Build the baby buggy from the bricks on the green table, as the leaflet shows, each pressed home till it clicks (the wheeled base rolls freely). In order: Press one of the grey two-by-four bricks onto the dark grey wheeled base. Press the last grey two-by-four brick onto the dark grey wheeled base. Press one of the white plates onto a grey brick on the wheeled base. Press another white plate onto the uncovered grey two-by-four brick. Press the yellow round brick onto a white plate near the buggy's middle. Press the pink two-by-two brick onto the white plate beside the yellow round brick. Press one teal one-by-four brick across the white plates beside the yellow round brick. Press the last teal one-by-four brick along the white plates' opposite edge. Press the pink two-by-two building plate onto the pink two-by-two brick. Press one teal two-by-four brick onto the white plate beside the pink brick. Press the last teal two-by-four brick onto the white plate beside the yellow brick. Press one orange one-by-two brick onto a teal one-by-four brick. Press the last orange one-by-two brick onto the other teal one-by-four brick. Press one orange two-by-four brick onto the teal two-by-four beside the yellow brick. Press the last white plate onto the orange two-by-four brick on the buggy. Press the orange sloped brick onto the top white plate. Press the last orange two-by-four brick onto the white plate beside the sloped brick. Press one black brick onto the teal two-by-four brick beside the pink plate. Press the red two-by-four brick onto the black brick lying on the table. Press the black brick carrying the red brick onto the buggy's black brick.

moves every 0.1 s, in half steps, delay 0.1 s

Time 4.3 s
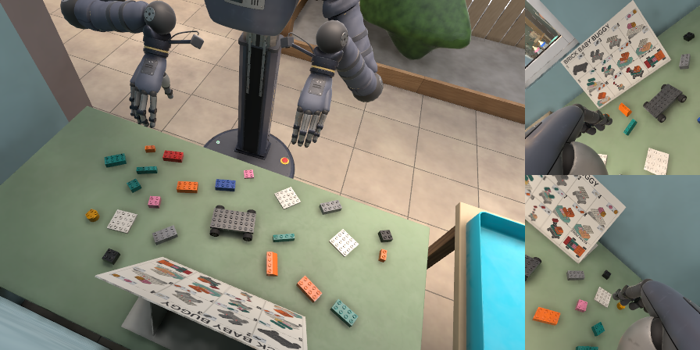C554 R444649414500600500473500404096t515488623i521606624m504606625r487607622l472604602e381620476 L539646404500600500527500596096t515512623i521394624m504394625r487393622l472396602e595653457

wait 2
Li501500500r500511501l500502501
Li502500500m501500500r500542494l502524507
Lm502500500r502564467l506554496
Li502500500r503553448l507562468
Lr502525453l504539454
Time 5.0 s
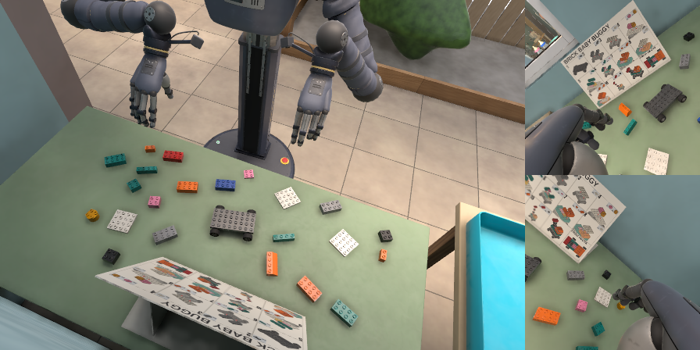C554 R444650414500600500473500404096t515488623i521606624m504606625r487607622l472604602e381620476 L539646404500600500527500596096t515512623i523395624m505394625r488435615l474421609e595652457

Ll501513464
Lr500500492l501500485
Lt500499500i500501500m500501500r500500497l501500494
L507514495500496500500t500491501i500512501m500509500l501500496e520492511
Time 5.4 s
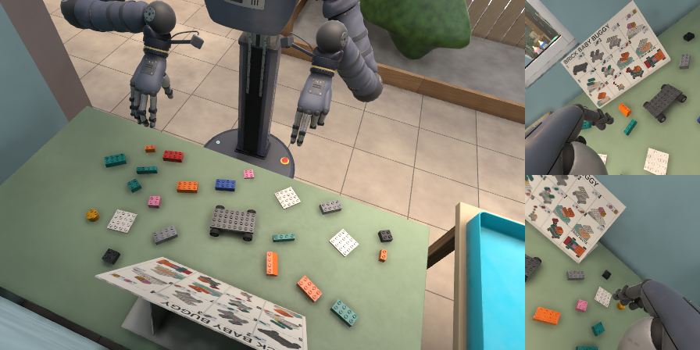C554 R444650414500600500473500404096t515488623i521606624m504606625r487607622l472604602e381620476 L539646404500600500527500596096t515512623i524395624m506394625r490460568l478461564e595653457

L520534489500490500500t500489501i500515501m500512500e541484530
L537556480500484500500t500485501i500514500m500512500e541492552
L546572472500478500500t500487500i500512500m500512500
L550584470500476500500t500488500i500505500m500512500
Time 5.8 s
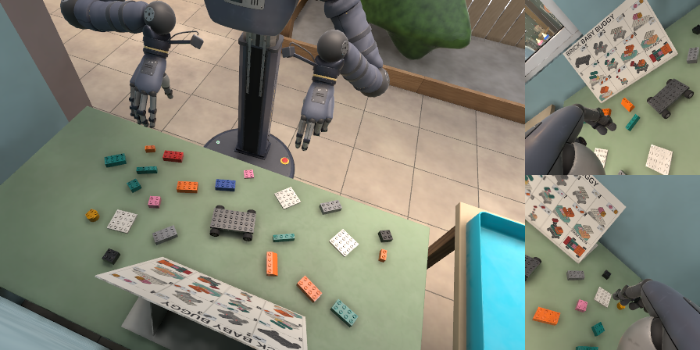C554 R444650414500600500473500404096t515488623i521606624m504606625r487607622l472604602e381620476 L543652401500600500521500598079t515501624i524409625m506405625r490460566l479461560e601651463

L552586470498476500500t500493500i500506500m500506500
L552586470498476500500t500496500i500503500m500505500
L554584469500476500500t500495500m500501500r500500499
L552584470500474498500t501488499i499506500m500506499r500500497l500500498
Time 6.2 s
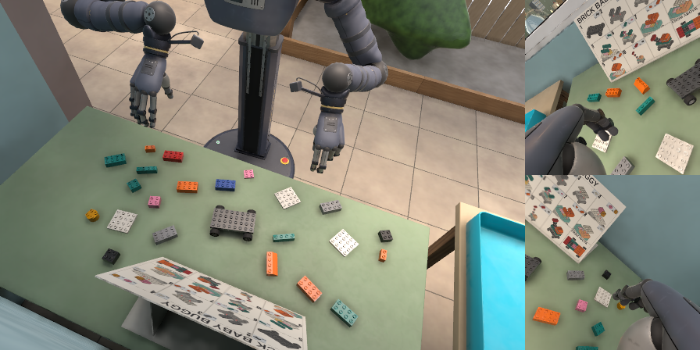C554 R444650414500600500473500404096t515488623i521606624m504606625r487607622l472604602e381620476 L554671394500600500503500600059t515490624i524417625m506415625r490460566l479461560e603653476

L552584468498474498500t500496500i500502500m500502500r500500499l500500499
L552586468498476500500t500503500i500499500r500500501l501500500
L552584470500476500500l500500501
L545574475500478500500
